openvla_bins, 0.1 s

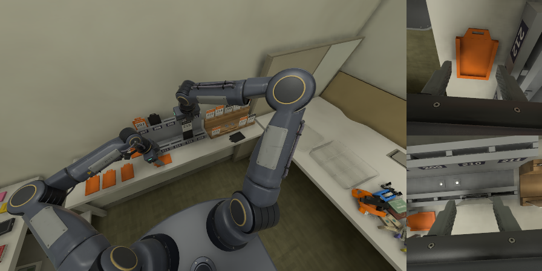R -87 -77 696, -14 34 93, 92 -31 25, 53. L -232 122 735, 28 51 81, -38 -72 58, 65. Base. Camera 687, 0 -63 -78

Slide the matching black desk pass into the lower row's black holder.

127 128 130 128 128 128 110 129 129 131 128 128 128 150 128 128 128
